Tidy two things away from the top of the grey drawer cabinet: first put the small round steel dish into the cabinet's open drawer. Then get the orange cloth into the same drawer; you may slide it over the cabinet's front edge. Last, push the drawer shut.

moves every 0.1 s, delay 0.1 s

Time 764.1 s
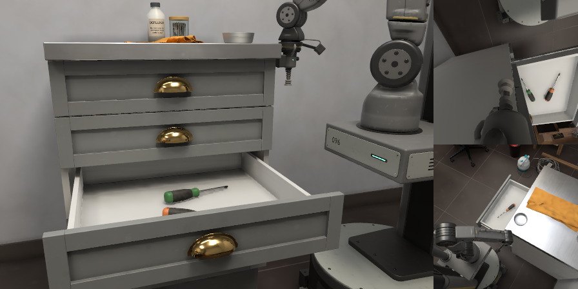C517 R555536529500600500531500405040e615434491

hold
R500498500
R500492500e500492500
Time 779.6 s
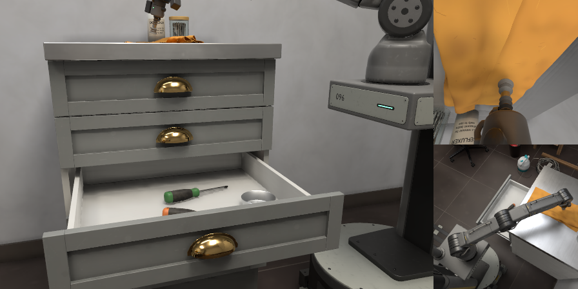C517 R451499551473596510441492419040e547451518

hold
hold
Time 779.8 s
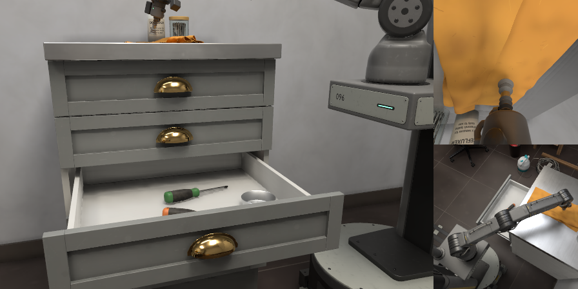C517 R450499551473596510441492419040e547452518

R500506500
R500513500
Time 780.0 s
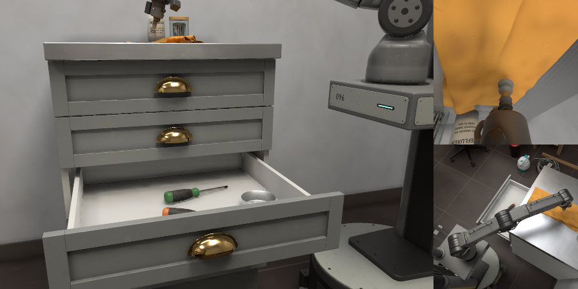C517 R450501551473596510441492419040e547452518

R500514500
R500511500
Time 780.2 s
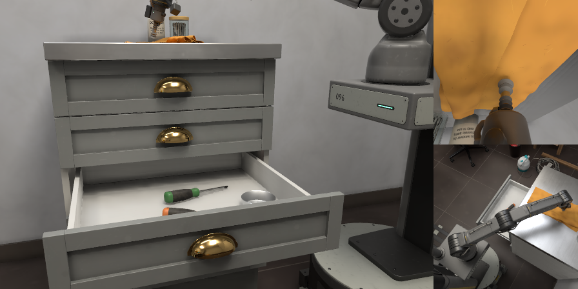C517 R450503551473596510441492419040e547452518

R500510500
R500509498
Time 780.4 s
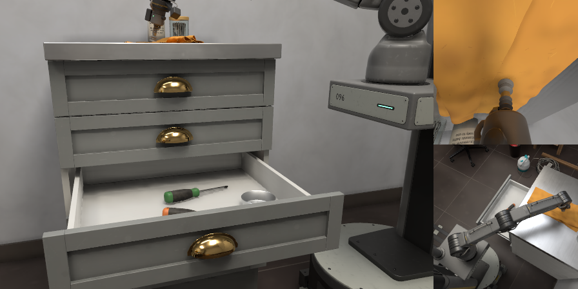C517 R450505551473596510441492419040e547452518

R503506490
R506503481
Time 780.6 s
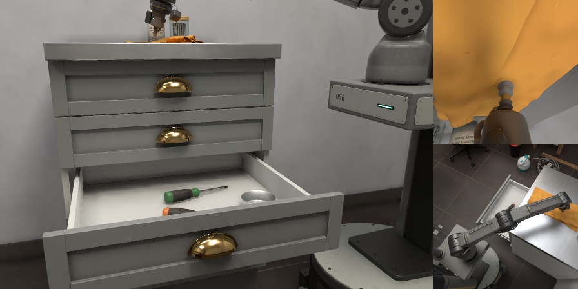C517 R451506549473596510441492419040e547450518

R509502473
R511502468e513475489
